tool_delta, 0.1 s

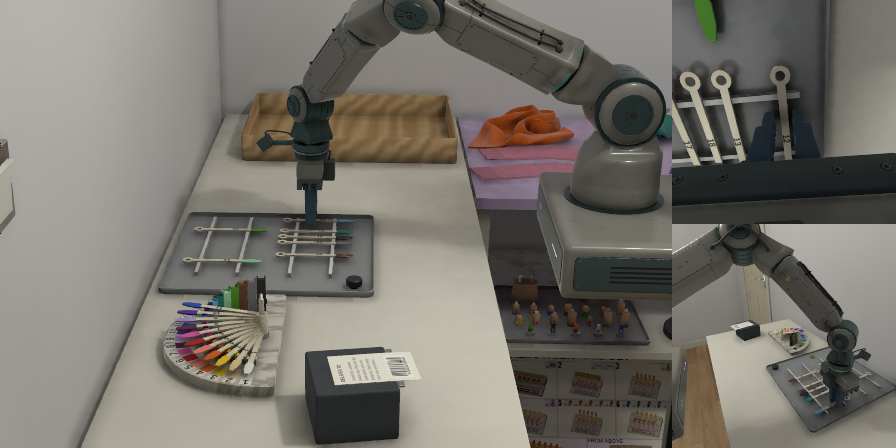R -44 783 1979, 0 100 0, 3 0 100, 17. Base. Camera 806, 0 37 93, 100 0 0

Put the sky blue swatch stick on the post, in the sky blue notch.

R500500499500500500483 B500500500
